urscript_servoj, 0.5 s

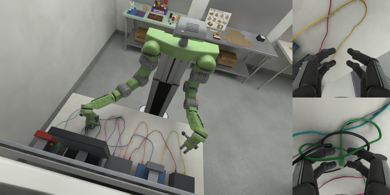R joints 37 19 48 31 140 120 -80, 504 -517 16, 0 1 -100, -100 -4 0, 25, tips 19 -20 131, 18 21 131, -18 20 131, -18 -20 131. L joints 5 -7 82 41 115 151 72, 529 244 134, 3 4 -100, -77 64 0, 28, tips 19 22 146, 18 -22 146, -18 -22 146, -18 22 146. Torso joints 726. Base. Camera 893 -119 1124, -59 -2 -81, -23 96 14
servoj([0.6523, 0.3249, 0.8306, 0.5360, 2.4395, 2.0912, -1.4000]) # right
rq_move(205) # right
set_thumb([0.019, -0.020, 0.131]) # right
set_index([0.018, 0.021, 0.131]) # right
set_middle([-0.018, 0.020, 0.131]) # right
set_ring([-0.018, -0.020, 0.131]) # right
servoj([0.0855, -0.1305, 1.4313, 0.7217, 2.0150, 2.6282, 1.2580]) # left
rq_move(198) # left
set_thumb([0.019, 0.022, 0.146]) # left
set_index([0.018, -0.022, 0.146]) # left
set_middle([-0.018, -0.022, 0.146]) # left
set_ring([-0.018, 0.022, 0.146]) # left
set_torso([0.726])
set_base([0.000, 0.000, 0.0000])

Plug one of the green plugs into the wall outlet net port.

servoj([0.6260, 0.2724, 0.8178, 0.5907, 2.4247, 2.0112, -1.3410]) # right
set_middle([-0.018, 0.021, 0.131]) # right
rq_move(197) # left
set_thumb([0.019, 0.023, 0.146]) # left
set_ring([-0.018, 0.022, 0.147]) # left
set_base([0.000, 0.000, -0.0002])
